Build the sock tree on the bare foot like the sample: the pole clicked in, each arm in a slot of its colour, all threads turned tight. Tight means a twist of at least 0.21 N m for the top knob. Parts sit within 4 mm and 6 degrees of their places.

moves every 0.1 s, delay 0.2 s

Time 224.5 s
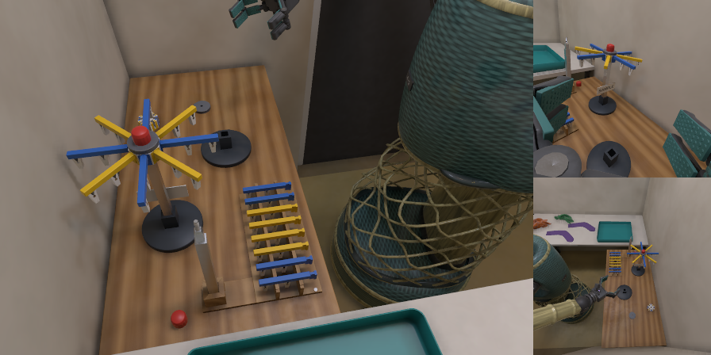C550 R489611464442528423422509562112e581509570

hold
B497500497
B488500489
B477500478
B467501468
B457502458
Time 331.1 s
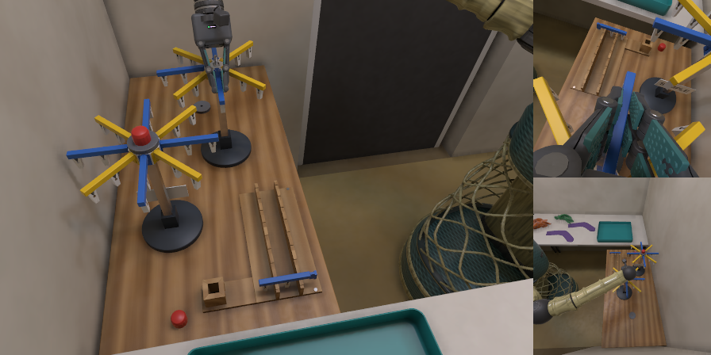C550 R471624422511579440402500481011e563584526

hold
hold
R500499499500500500510
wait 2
R501500500
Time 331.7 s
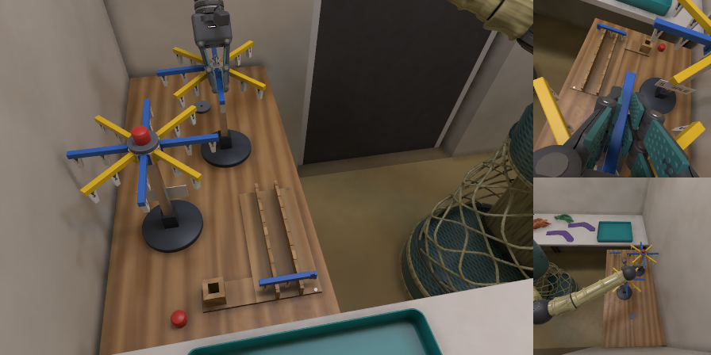C550 R471624422511579440402500481017e564584527

hold
R501492499
R501480499
R505471492501497500500
R511468482503493501500
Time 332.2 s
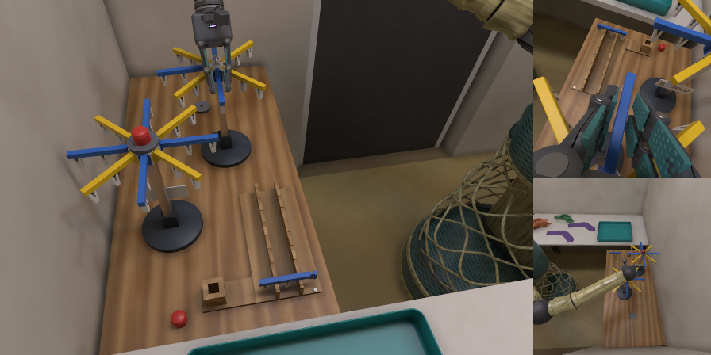C550 R471623422511579440402500481021e564584527

R518477467505488501500
R526491455506484502500
R529504449507480503500
R528511448508477504500
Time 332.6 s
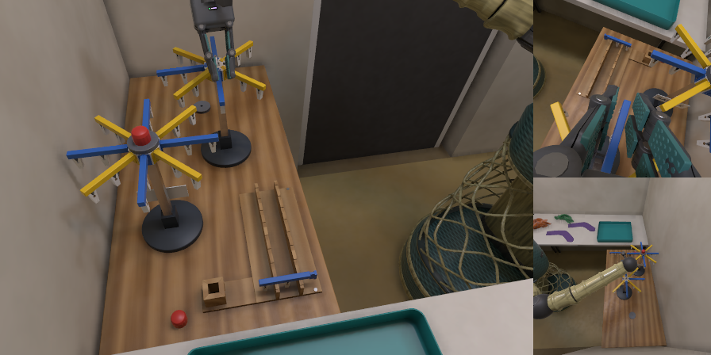C550 R476611415517581444404500471021e562578519

R526516449508474505500
R526520450508473506500
R525525452508472508500
R524527453508471509500
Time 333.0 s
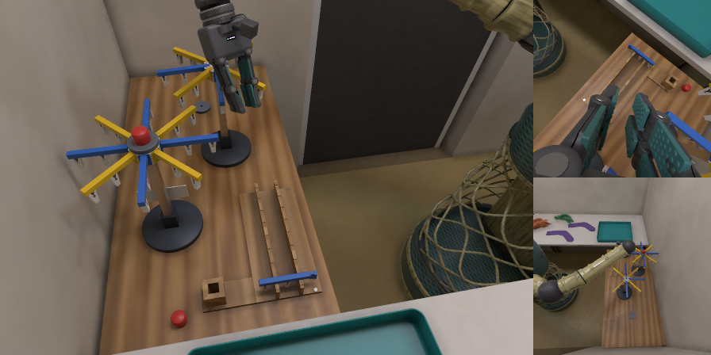C550 R488615392528588462420499440021e556574501

R522529453507471510500
R521532454506471511500
R520535456505472512500e498500458
R518536457503474512500
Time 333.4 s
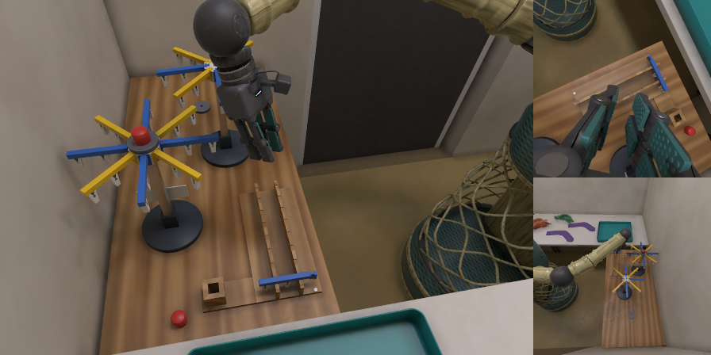C550 R499627372527595485453500412021e553574479

R517538459502476511500
R516541461501477511500
R514544463499480510500
R513546466499483508500
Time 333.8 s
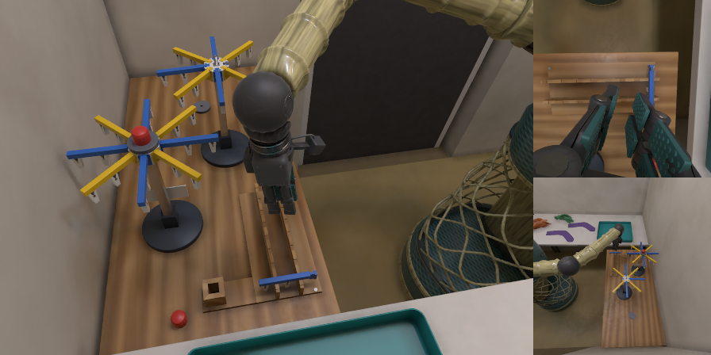C550 R507644352513599499492500400021e552576461

R510545473499489506500
R507542481499495503500
R503533491499499501500
R501522497
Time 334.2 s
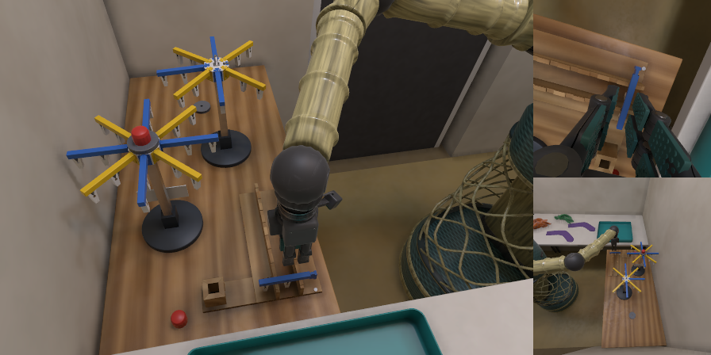C550 R513661339502600501517501402021e551584449

R500510499
R500503500
hold
hold
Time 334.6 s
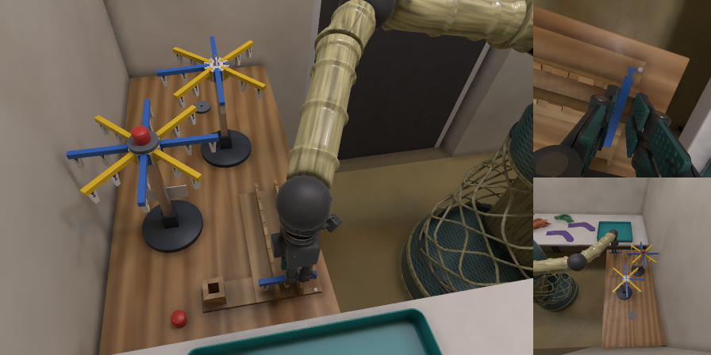C550 R514674335500600500520500402021e550589447

R500501500
R500506500
R498511500500501500500
R498514500
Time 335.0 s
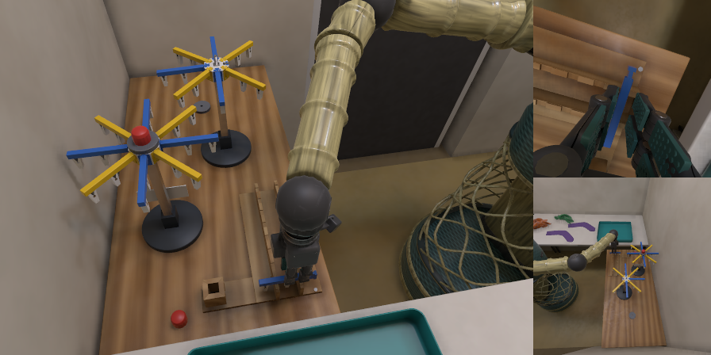C550 R514675335500600500519500402021e550589447

R499513500
R500507500
R500501500500500501479
hold
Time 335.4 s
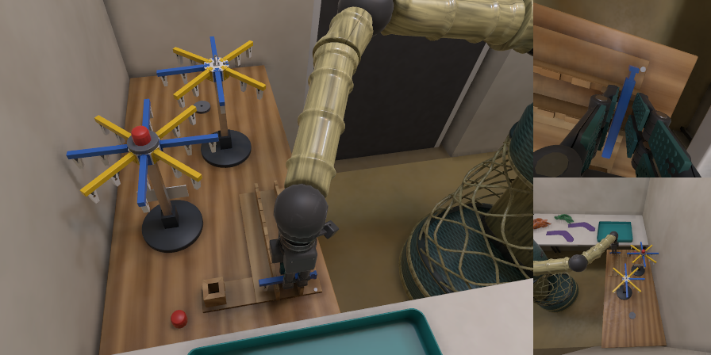C550 R513680335500600500519500402021e550592446

R500501500500500500500
hold
R500498500
R500488500
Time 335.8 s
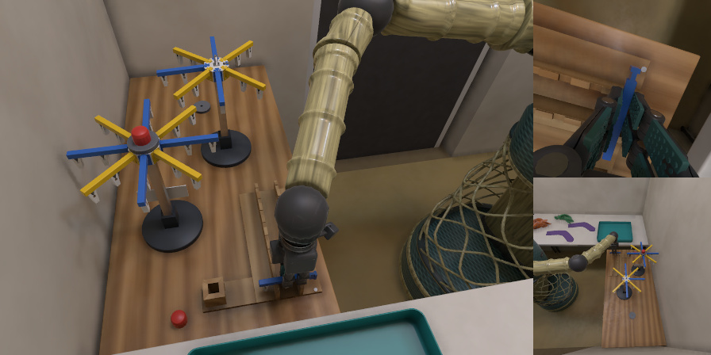C550 R513681335500600500518500402012e550592446

R500476500500501500500
R500465502500504500500
R499459505500508500500
R496453513500516500500
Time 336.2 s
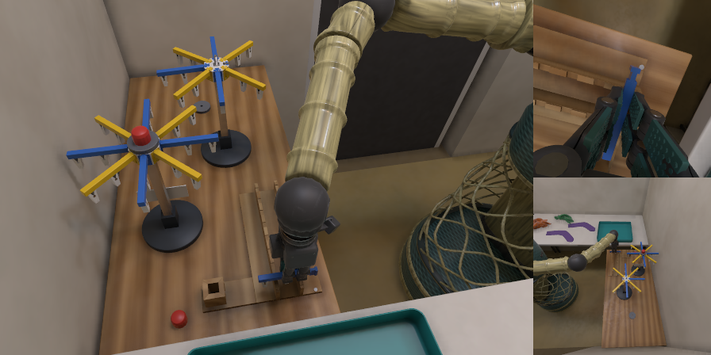C550 R513676335500600500518500402011e550590447

R494450521500523499500
R492449528500528499500e507467524
R491451532501531499500
R491454534500535499500
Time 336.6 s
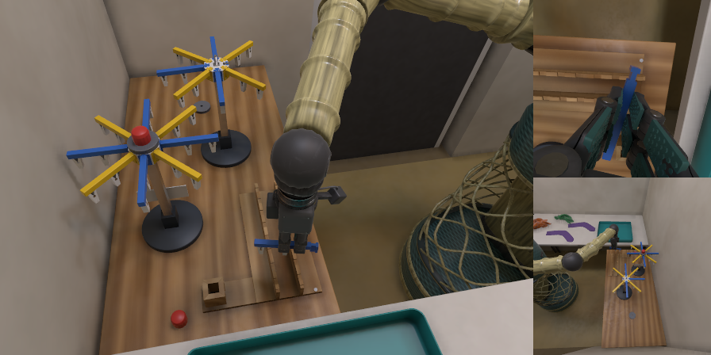C550 R511656341500600499495499400011e552579453

R490457537500537499500
R489460538500537499500
R490464538501538499500
R491468538501538500500
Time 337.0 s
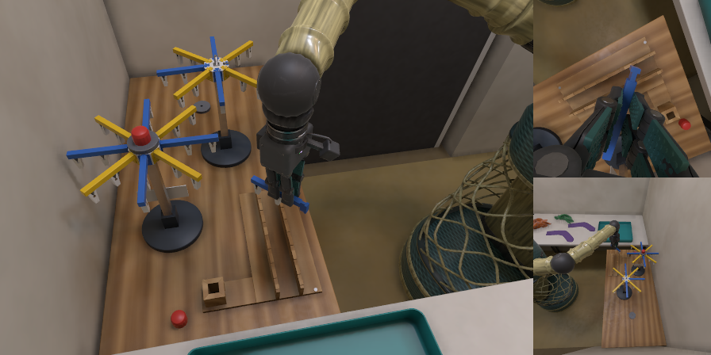C550 R506633358501600499440499420011e556565466

R490469538500537500500
R489471540500538500500
R489474540501538500500
R490477541501538500500
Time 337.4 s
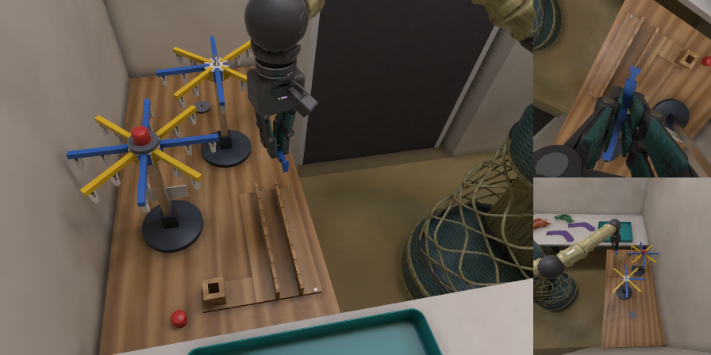C550 R502619375500600498406500467011e560556479

R490478543501538500500
R489479545501537499500
R488482547501537499500
R488485550501538500500
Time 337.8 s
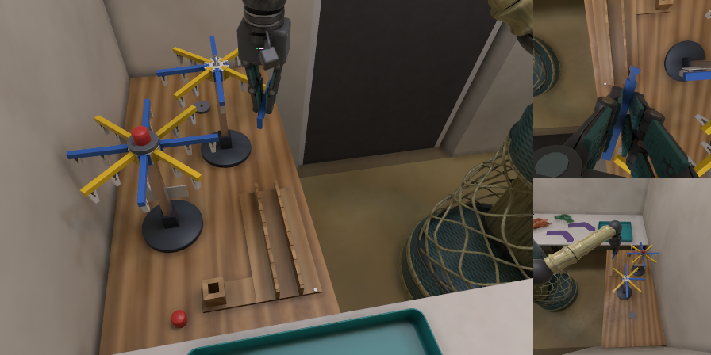C550 R497608394500600499403500524011e566549492

R488488552501538500500
R488492555501536500500
R488497556501534500500
R488505555501531500500
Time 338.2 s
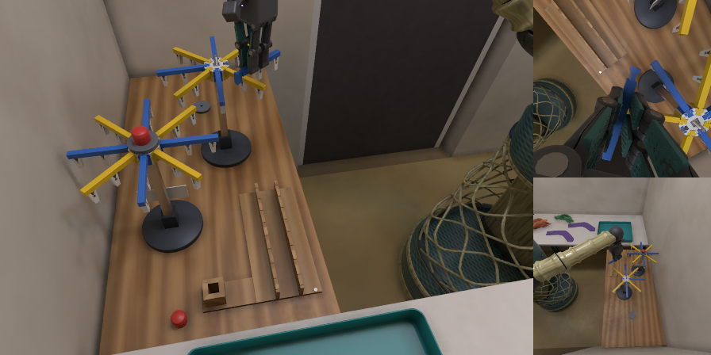C550 R491602417500600499432500574011e572545504

R489512551501526499500
R491519539501520499500
R494522527501514500500
R498520514501508501500
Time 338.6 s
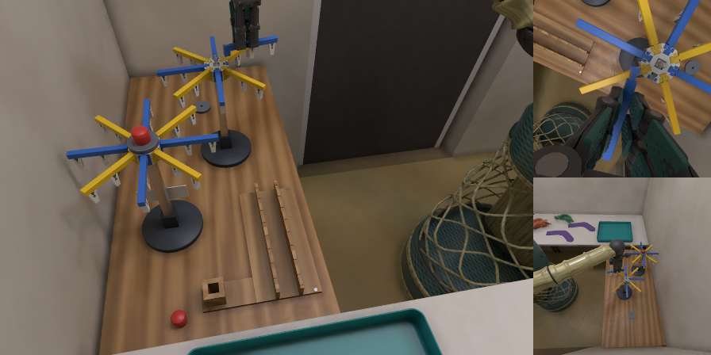C550 R485606440500600499470501595011e577545517

R500514504500504500500
R500507500
hold
R501499499
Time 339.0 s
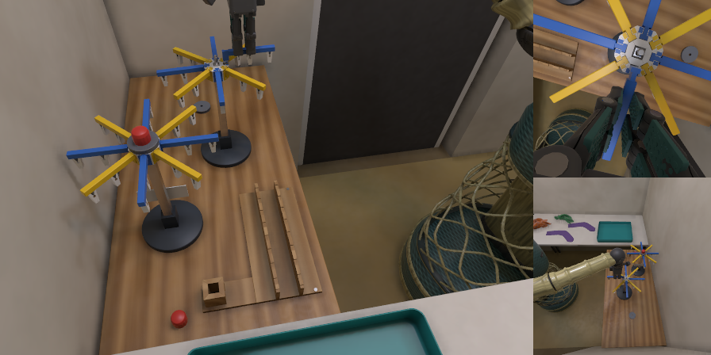C550 R484613446500600500481500598011e577548522

hold
hold
hold
hold
R500500500
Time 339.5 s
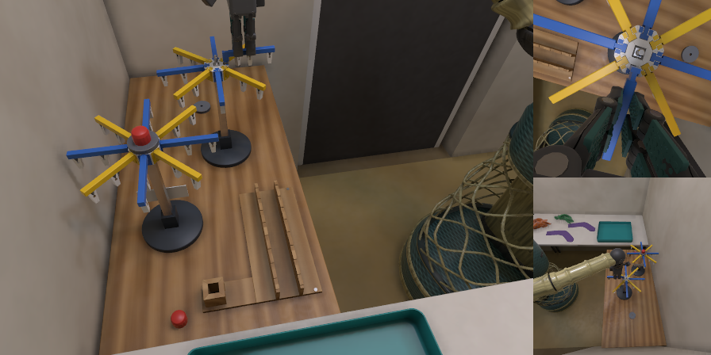C550 R484614446500600500481500598011e577549522

R500502500
R501504500
R501505500
R500505500
R500505499
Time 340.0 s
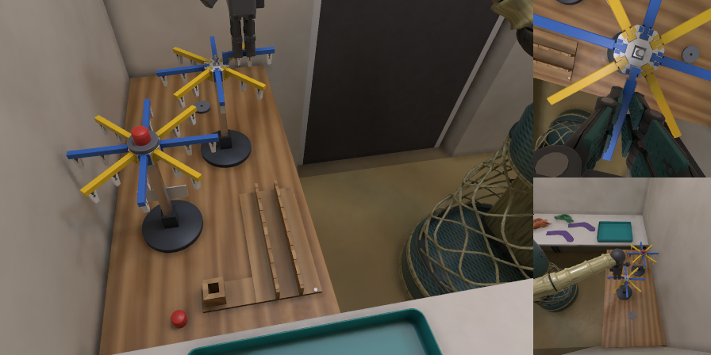C550 R484615446501600500481500598011e577549522

R501505499
R501505499
R501505499
R500505500
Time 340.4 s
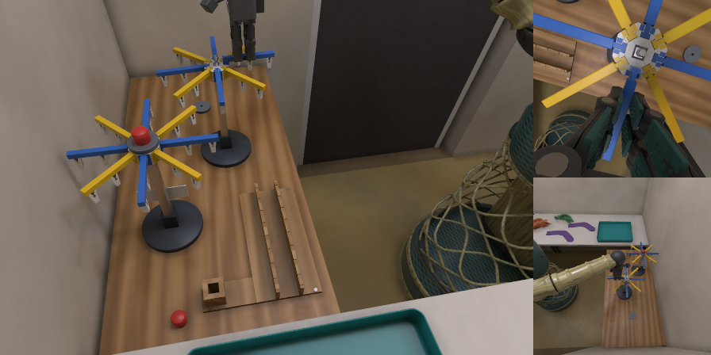C550 R484618446501600500481500598011e577550523

R500505500
R501505500
R501505499e501498499
R500505499
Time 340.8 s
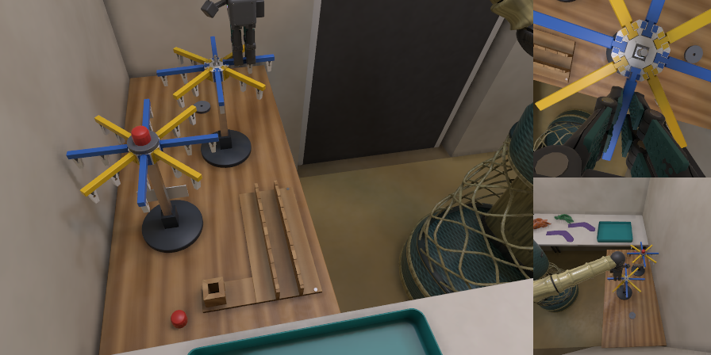C550 R484620446501600500481500598011e576551523

R500503499
R501499500
R500499500
hold
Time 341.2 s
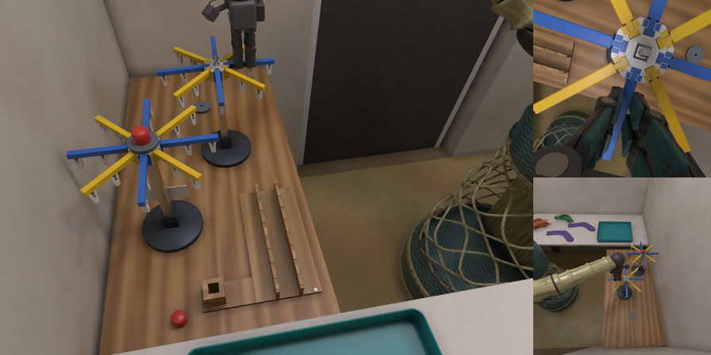C550 R484622446500600500481500598011e576550523

hold
hold
hold
R501500499500500500510
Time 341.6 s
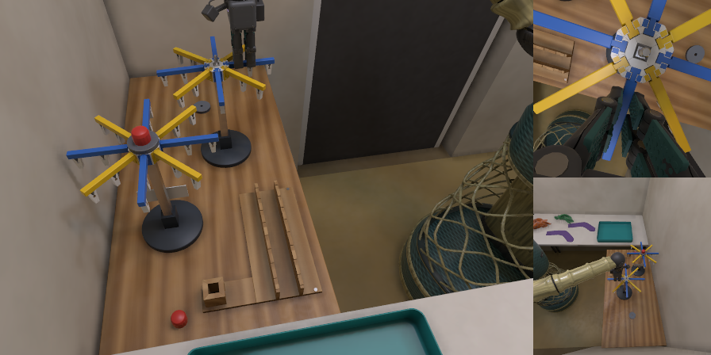C550 R484622446501600500481500598011e576550522

hold
hold
R500499500
hold
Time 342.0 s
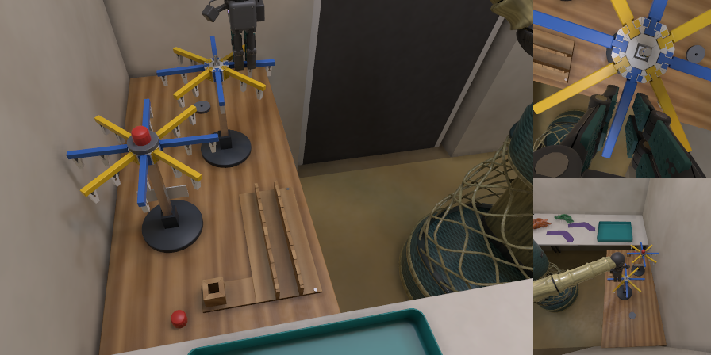C550 R484622446501600500481500598022e576550522

R500490500500500501500
R499478501
R491470511500499503500
R479468523500499505503
R469475534499499506500
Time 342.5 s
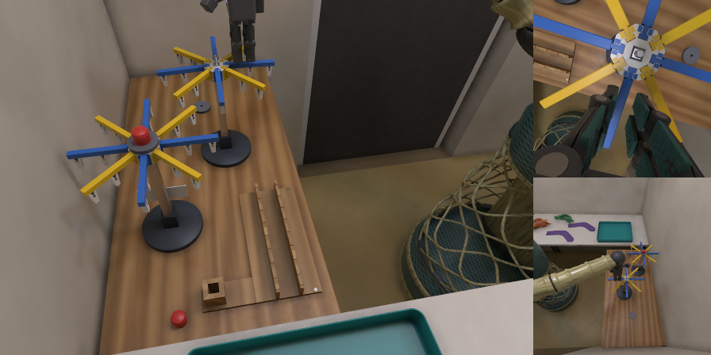C550 R483616447499600500481500598021e577549522

R463484539498499507514
R461493541498499508500
R461500542499499510518
R461509542499499511500
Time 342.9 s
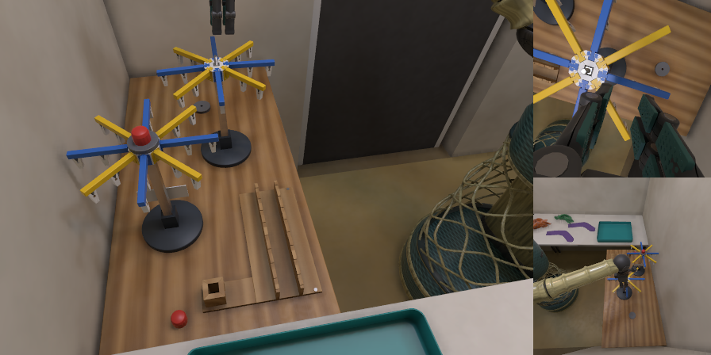C550 R469606462490599497479501598037e578550525

R462515541498499511522
R464524538498499512500
R467532535498498513518
R472540530498498513500
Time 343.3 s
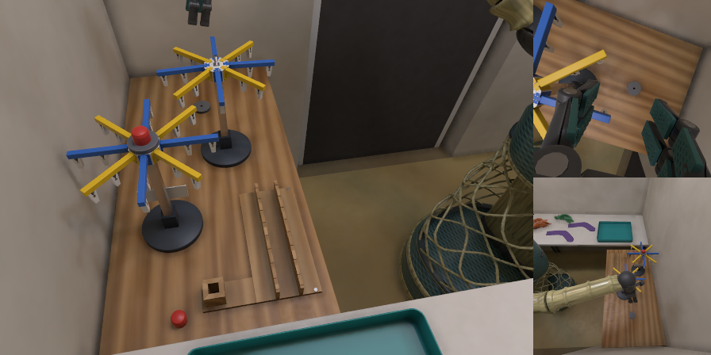C550 R451610480475597494478500597070e577557530

R478547524497499512504
R484552517497499512500
R490555511497499512500
R496557504498499512500
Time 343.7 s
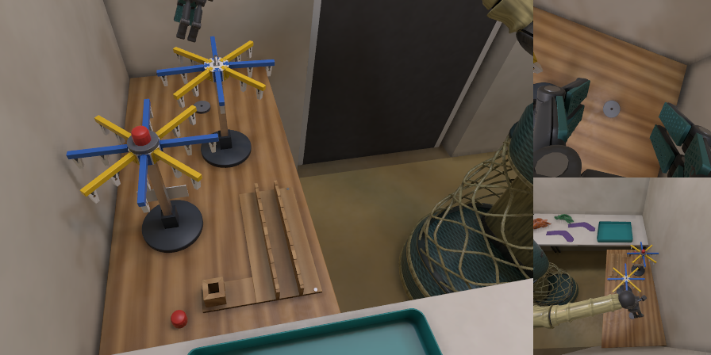C550 R440629493459591489475500597085e577568539

R501558499498499511500
R505558495497498510500
R508558492497498508500
R508552493498499506500
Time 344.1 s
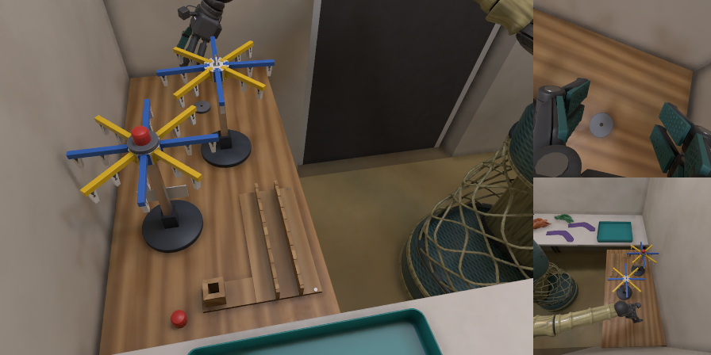C550 R438654494445582486474499596085e578578547

R506544493499500505500
R504531495
R503519497
R502509499
